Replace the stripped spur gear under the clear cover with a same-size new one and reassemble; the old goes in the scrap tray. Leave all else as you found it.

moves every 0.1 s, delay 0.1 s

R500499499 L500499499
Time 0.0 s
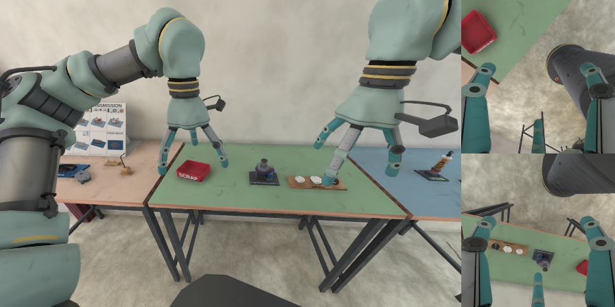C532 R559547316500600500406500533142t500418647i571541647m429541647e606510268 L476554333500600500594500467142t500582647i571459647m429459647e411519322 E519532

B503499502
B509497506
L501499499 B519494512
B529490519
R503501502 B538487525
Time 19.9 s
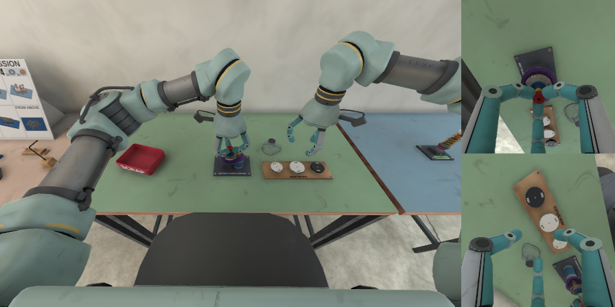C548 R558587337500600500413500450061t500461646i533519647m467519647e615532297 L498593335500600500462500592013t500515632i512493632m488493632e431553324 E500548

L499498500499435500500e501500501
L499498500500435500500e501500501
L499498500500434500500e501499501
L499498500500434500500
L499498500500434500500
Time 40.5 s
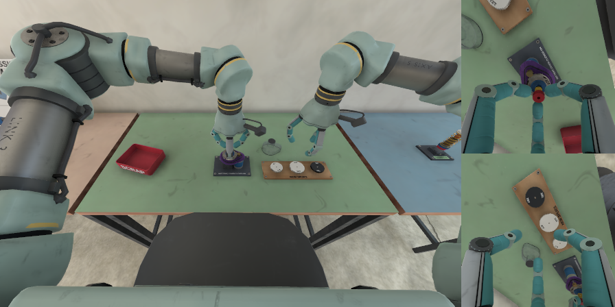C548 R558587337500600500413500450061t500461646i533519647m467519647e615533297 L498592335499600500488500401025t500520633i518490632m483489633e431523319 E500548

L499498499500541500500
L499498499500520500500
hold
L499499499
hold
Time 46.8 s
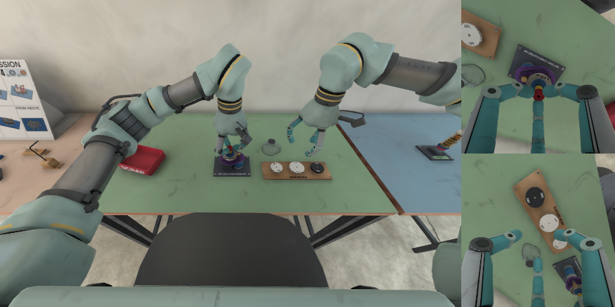C548 R558587337500600500413500450061t500461646i533519647m467519647e615533297 L498591335500600500442500418016t500517633i514492633m486492634e434558325 E500548

L499499499501543500500t500504499i503498499m497498499e495485500
L500500499500557500500t500502500i503498500m496498500
L499499499500564500500m498498500
L499500498500565500500
L499500498501565500500
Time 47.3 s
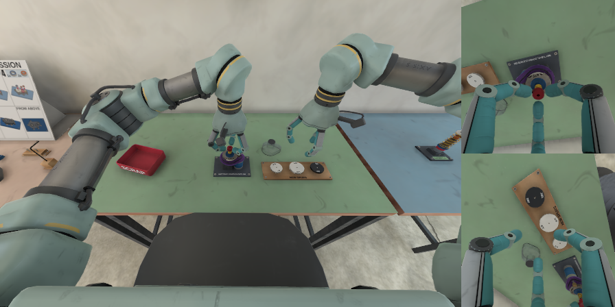C548 R558588337500600500413500450061t500461646i533519647m467519647e616533297 L498591335500600500402500481025t500521632i517490632m482490633e432552325 E500548

L499500498500565500500
L499499498500565500500
L499499498500565500500e496486498
L499499499501566500500
L499500499501566500500
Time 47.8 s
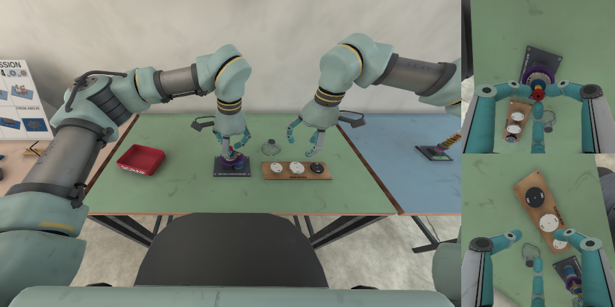C548 R558587337500600500413500450061t500461646i533519647m467519647e616533297 L498591335500600500434500575025t500521633i517490632m482490633e430544324 E500548

L499499499501566500500
L499500498500565500500
L498500498500565500500e500492499
L498499499500557500500
L499499499500539500500
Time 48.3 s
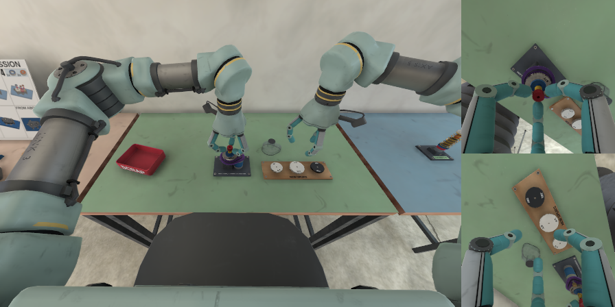C548 R558587337500600500413500450061t500461646i533519647m467519647e615533297 L498592335500600500531500595025t500521633i517490632m482490633e429537323 E500548

L499499499500521500500
hold
hold
hold
L499499499500499499500t500496500i497502500m503502500
L499499499500497499500t500494500i496503500m504503500
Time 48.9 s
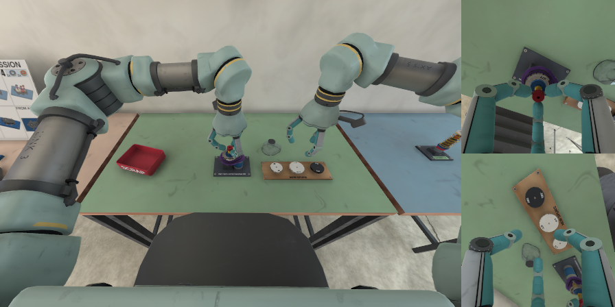C548 R558587337500600500413500450061t500461646i533519647m467519647e616533297 L498592335500600500556500583025t500521633i517490632m482490633e429536322 E500548

L499499499500491500500m504503500
L499498499500483500500t500496500i496502500m505503500
L499498499500466500500t500501500i496502500m505502500
L499499499500449500500t500499499i497501498m503501498
L499499499500438500500t500496497i494503495m506504495
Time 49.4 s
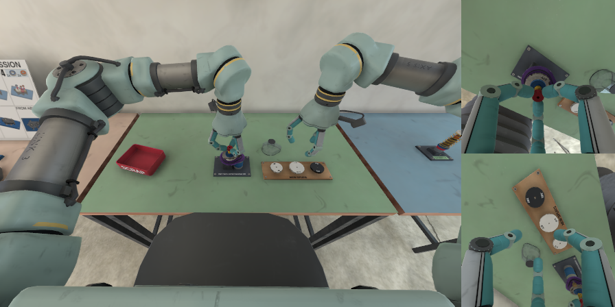C548 R558587337500600500413500450061t500461646i533519647m467519647e615533297 L498592335500600500537500593015t500516633i514492633m487492634e429537323 E500548

L499499499500435500500t500492495i490505492m509506492
L499499499500434500500
L499499499500434500500t500494496
L500499499500434500500e503518502
L500499499500435500500
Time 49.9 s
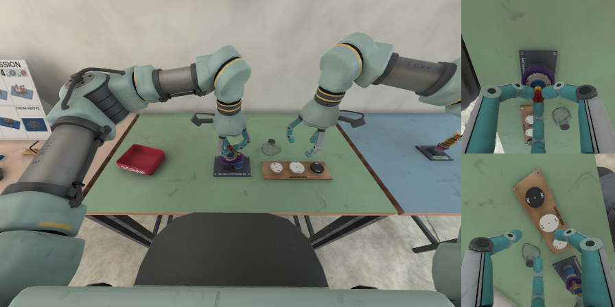C548 R558587337500600500413500450061t500461646i533519647m467519647e616533297 L498592335500600500440500580013t500515632i512493632m487493632e429543324 E500548

L499499499499435500500
L499498500500435500500
L499498500500434500500
Re499501502 L499499499500434500500e506521501
L499499500500434499500i492506495
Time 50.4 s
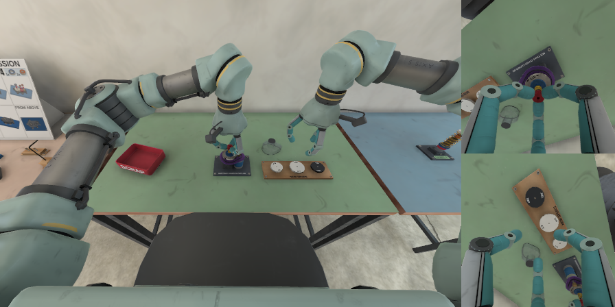C548 R558586337500600500413500450061t500461646i533519647m467519647e615533297 L498591335499600500401499489013t500515632i512493632m487493632e431549324 E500548

L499499499500438499500
L499499499500453500500
L499499499500472500500
L499498499500488500500
L499497499
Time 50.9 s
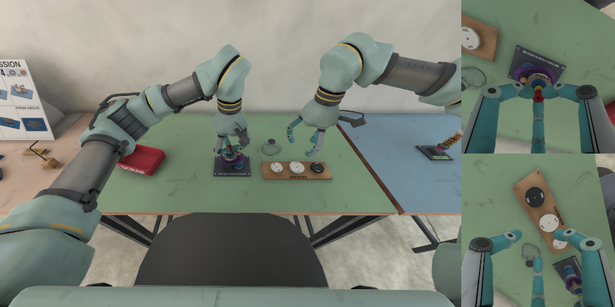C548 R558587337500600500413500450061t500461646i533519647m467519647e616533297 L498592335500600500442500419013t500515632i513493632m488493632e434558325 E500548

L499496499
L499496499
L499496499
hold
hold
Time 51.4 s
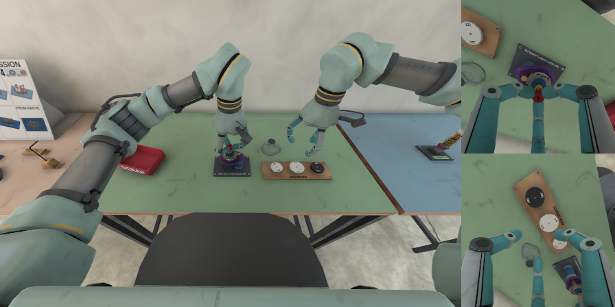C548 R558587337500600500413500450061t500461646i533519647m467519647e616533297 L498591335500600500444500417013t500515632i513493632m488493632e434558325 E500548

hold
L498492499500502500500
L495485500500505500500
L483484504500512500500
L468490508500520500500
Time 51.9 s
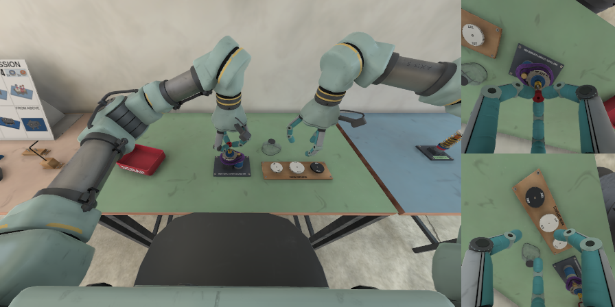C548 R558587337500600500413500450061t500461646i533519647m467519647e615533297 L497587335500600500441500419013t500515632i513493632m488493632e434556325 E500548

L454505512500528500500
L447518514500534500500
L445527514500537500500
L445530515501538500500
L449534513501537500500
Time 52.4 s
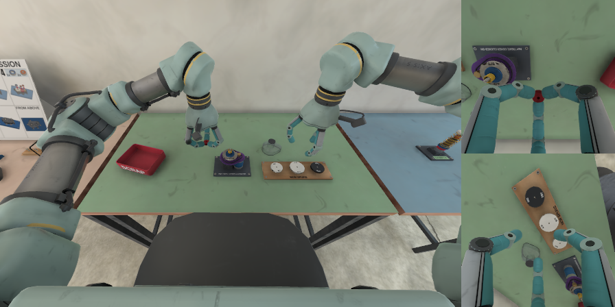C548 R558587337500600500413500450061t500461646i533519647m467519647e616533297 L476593342500600500410500456013t500515632i513493632m488493632e415555320 E500548

L455538512500534500500
L469539508500527501500i492506494
L483537504500518501500
L494529501501509500500
L499519499
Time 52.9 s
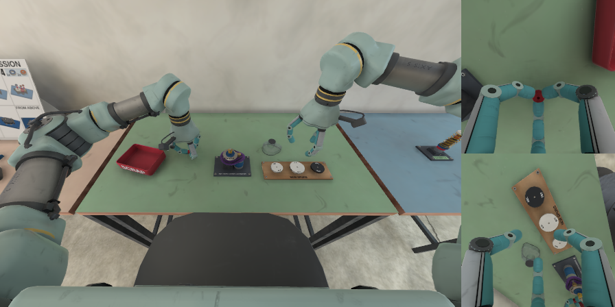C548 R559587337500600500413500450061t500461646i533519647m467519647e616533297 L461611346500600500400500498013t500515632i513493632m488493632e400562313 E500548

L500508499500501500500
L500502499
hold
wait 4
L501498499
hold
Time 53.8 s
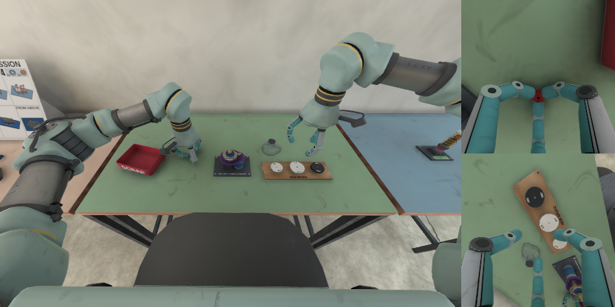C548 R559587337500600500413500450061t500461646i533519647m467519647e616533297 L461615346500600500400500500013t500515632i513494632m488493632e400565313 E500548

hold
hold
Lt500496498i493505495m506504496
Lt500499500i498502499m502501499
L500496499t500501500i501500500m499500500
L500493499t500502499i502499500m498499500
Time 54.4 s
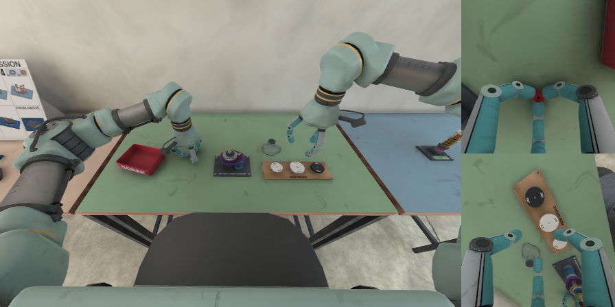C548 R559587337500600500413500450061t500461646i533519647m467519647e616533297 L461614346500600500400500500014t500516632i513494632m487493632e400565313 E500548

L500485499t500503499i503498500m497498500
L502476498t500504500i503498500m497498500
L509465496t500507500i507495500m493495500
L519459493
L532460489t500504500
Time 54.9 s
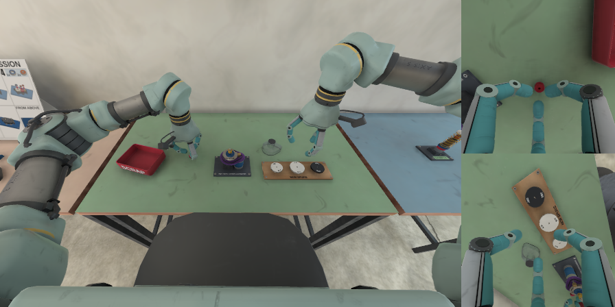C548 R559587337500600500413500450061t500461646i533519647m467519647e616533297 L462607346500600500400500500025t500521632i518491632m483491632e401560314 E500548

L542465486
L548470485t500501501
L549471485
L549472484
L547475484
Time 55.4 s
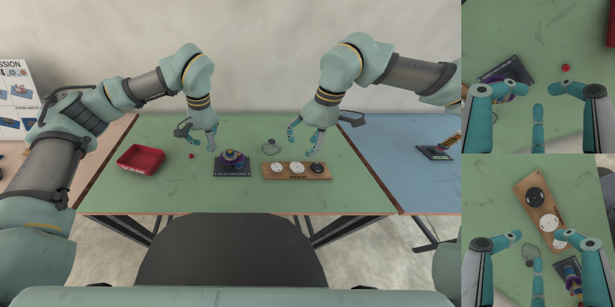C548 R558587337500600500413500450061t500461646i533519647m467519647e616533297 L481591341499600500400499500035t500526633i522488632m478488632e416550321 E500548

L541493486
L533513489
L519527493
L507529497
L500523499
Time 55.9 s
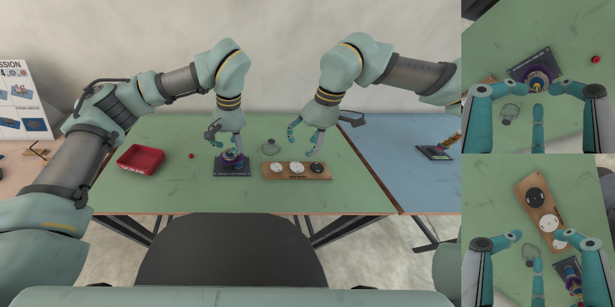C548 R558587337500600500413500450061t500461646i533519647m467519647e615533297 L498590335499600500400499500035t500526633i522488632m478487632e431549325 E500548

L498515499
L499507498
hold
hold
hold
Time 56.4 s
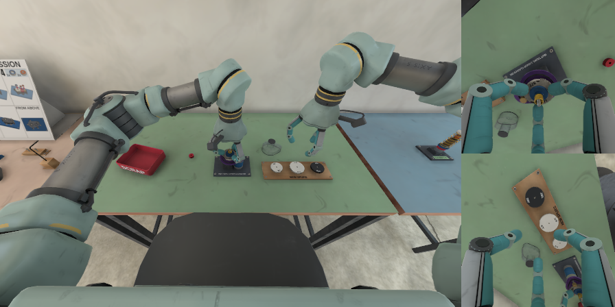C548 R558587337500600500413500450061t500461646i533519647m467519647e616533297 L499598335500600500400500500035t500526633i522488632m478487632e431555324 E500548

hold
hold
L498499499
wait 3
Lt500495500i497502500m503502500
Lt500494500i496502500m504502500
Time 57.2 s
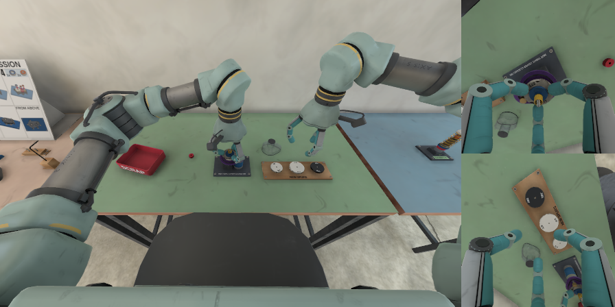C548 R558587337500600500413500450061t500461646i533519647m467519647e616533297 L498598335500600500400500500034t500526633i522488632m478488632e431555324 E500548

Lm504502500
Lt500497500i496502500m504502500
Lt500502500i496502500m504502500
Lt500501499i500499500m500501500
Lt500497497i496502497m504502497
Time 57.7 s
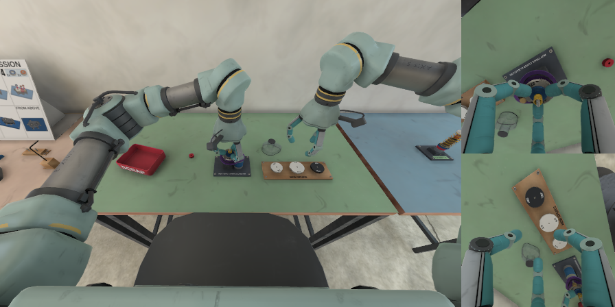C548 R558587337500600500413500450061t500461646i533519647m467519647e616533297 L498598335500600500400500500025t500521633i517490633m483490633e431555324 E500548

Lt500497498m504502497
Lt500496499i495503498m505502498
Li495503497m505503497
L499498499t500495498i494504497m506503497
L499493499i493504496m507504496
L499486499
L499480499t500494497i492505495m508505495
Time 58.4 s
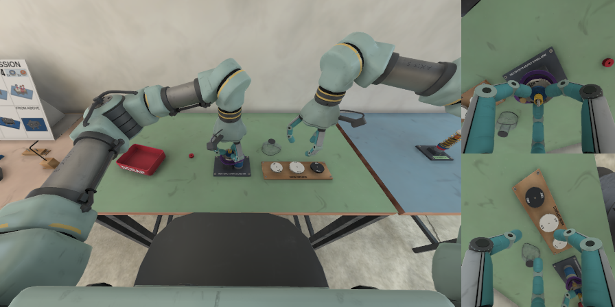C548 R558587337500600500413500450061t500461646i533519647m467519647e616533297 L498597335500600500400500500024t500521632i517490632m483490632e431554324 E500548

L498477499
L495471498t500493496i490506494m510506494
L489468497
L473481494t500492495i489507493m511506493
L458502491t500491495i488507492m512507492
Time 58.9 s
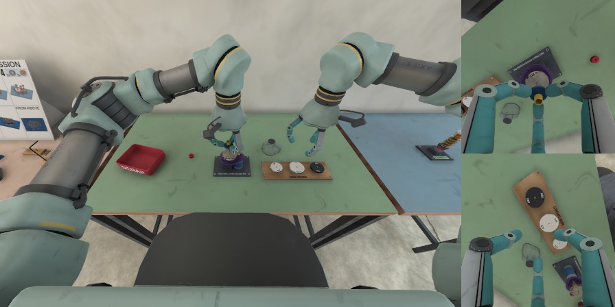C548 R558587337500600500413500450061t500461646i533519647m467519647e615533297 L497586335500600500400500500024t500521633i517490632m483491632e430546324 E500548

L447519489
L445526488t500490494i487508491m513507491
Re498501502 L446528488500500500500e449527481
L448530488
L455535490
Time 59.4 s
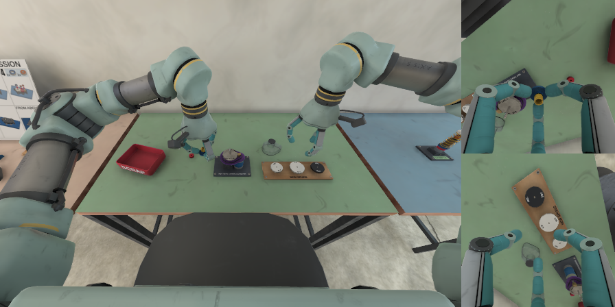C548 R558587337500600500413500450061t500461646i533519647m467519647e616533297 L476593331500600500400500500024t500521633i517490632m483491632e409552318 E500548

L463540491
L478539494
L489534497
L498524499
L500516499
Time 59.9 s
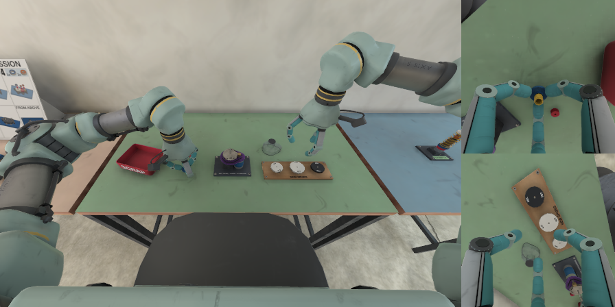C548 R559587337500600500413500450061t500461646i533519647m467519647e616533297 L461610328500600500400500500024t500521633i517490632m483491632e395565309 E500548

hold
L500502499
hold
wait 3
L501498499
hold
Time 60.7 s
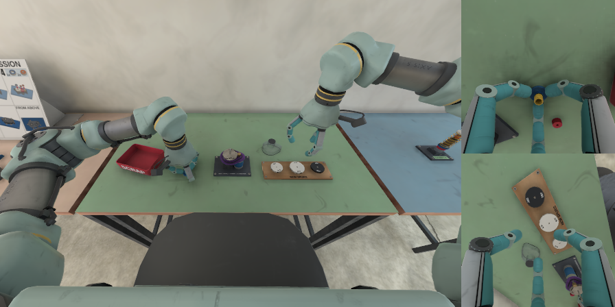C548 R559587337500600500413500450061t500461646i533519647m467519647e616533297 L461615328500600500400500500024t500521633i517490632m483491632e394568309 E500548

hold
hold
Lt500492495i490506494m511505493
Lt500497498i497502498m504502498
L500496499t500501500i501500500m499500500
L500493499t500503500i502499500m498499500
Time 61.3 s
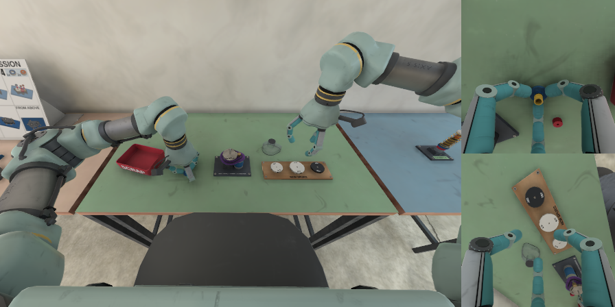C548 R559587337500600500413500450061t500461646i533519647m467519647e616533297 L461614328500600500400500500024t500521633i517490632m483491632e394567309 E500548

L500485499t500504500i503498500m496498500
L500477499t500508500i507496500m492495500
L500464499t500507500i508496500m492495500
L502454499
L505449499
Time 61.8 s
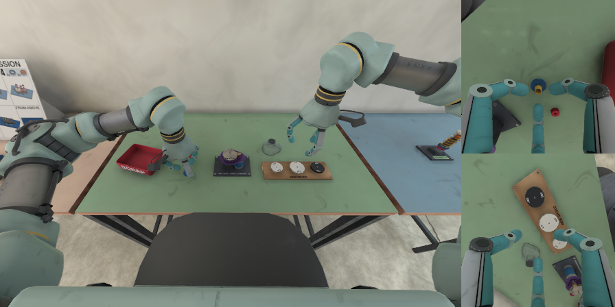C548 R559587337500600500413500450061t500461646i533519647m467519647e616533297 L461607328500600500400500500039t500528633i523486632m477487632e395562310 E500548

L508451499
L509461499
L507472499
L504485499
L501493499
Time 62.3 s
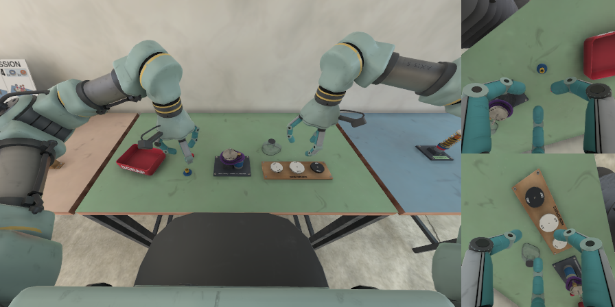C548 R558587337500600500413500450061t500461646i533519647m467519647e616533297 L464587328500600500400500500045t500530633i526485632m474485633e399549313 E500548

hold
hold
hold
Lt500502502i502499502m498499502
Lt500513510i511493510m489493510
Lt500529515i527484515m473484515
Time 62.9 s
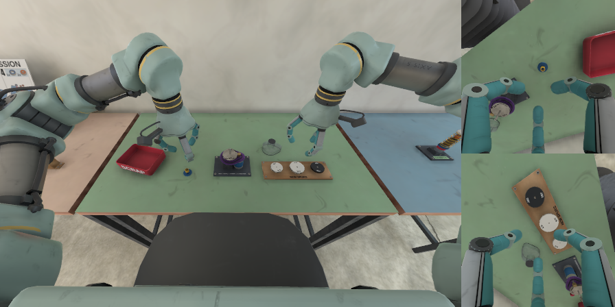C548 R558587337500600500413500450061t500461646i533519647m467519647e616533297 L465586328500600500400500500047t500532634i527484634m473484634e399548313 E500548

Lt500541512i536479512m464479512
Lt500536504i532482504m468482504
Lt500523499i520489499m480489499
Lt500510498m491495498
hold
